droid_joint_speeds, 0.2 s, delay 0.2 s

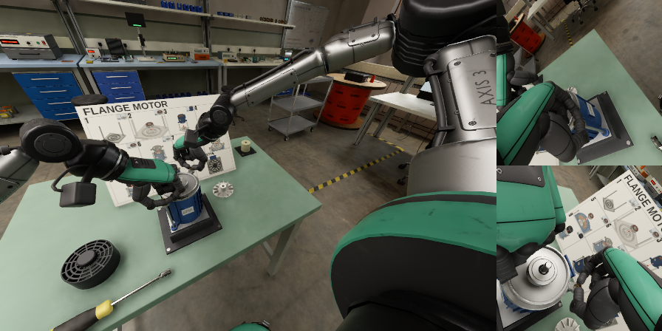R joints -31 144 28 111 115 -21 13, 524 -134 164, -1 0 -100, 81 59 -1, 0, tips 17 35 106, 19 56 109, 6 44 65, -9 40 58, -21 40 52. L joints 67 25 -54 105 78 -82 -19, 434 -44 162, 1 1 -100, -6 100 1, 0, tips 20 -39 105, 19 -51 107, 7 -43 65, -9 -41 57, -21 -41 52. Torso joints 230. Base. Head -33 32. Camera 135 -49 492, 62 -47 -63, -55 -83 8

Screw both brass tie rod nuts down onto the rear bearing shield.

[-0.16, 0.00, 0.41, 0.17, -1.15, -1.02, 2.17, 1.00, 0.000, 0.000, 0.000, -0.002, 0.000, -0.005, 0.000, 0.005, -0.003, -0.005, 0.003, -0.004, 0.000, 0.000, 0.000, 0.19, -0.31, -0.05, -0.60, 0.53, -0.52, -1.29, 1.00, -0.003, -0.007, -0.003, 0.000, 0.000, 0.000, 0.000, 0.000, 0.000, 0.000, 0.000, 0.000, -0.003, -0.008, -0.008, -0.002, 0.000, 0.000, 0.00, 0.00, 0.00]
